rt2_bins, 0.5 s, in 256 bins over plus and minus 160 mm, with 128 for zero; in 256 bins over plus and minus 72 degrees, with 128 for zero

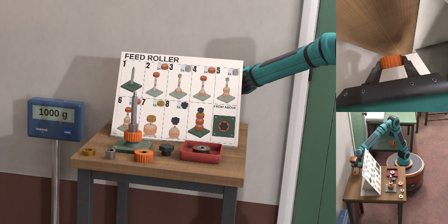R 916 -216 60, 80 21 -56, -26 97 0, 55. Base. Camera -6 1515 528, 49 -83 -24, -85 -52 6

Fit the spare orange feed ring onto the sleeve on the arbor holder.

0 38 114 160 128 128 123 151 128 128 128
